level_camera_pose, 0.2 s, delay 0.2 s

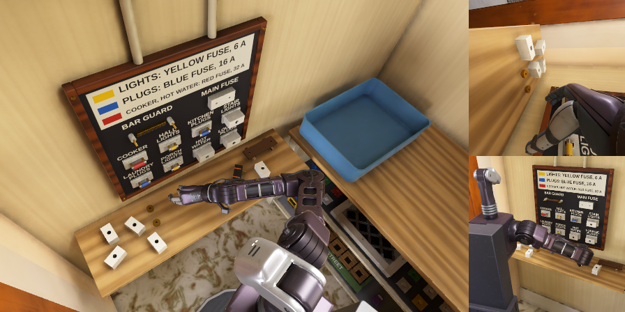R -100 1000 493, -42 68 60, -87 -10 -49, 75, tips 13 -4 105, 20 83 105, 5 84 105, -9 34 55, -18 33 50. Base. Camera 1906, 7 83 55, 100 -8 0
R475750373458568560413490451075t500500500i500500500m500500500r500500500l500500500 B500500500

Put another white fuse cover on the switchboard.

R462756353477594525419496442075i500501500l501500499
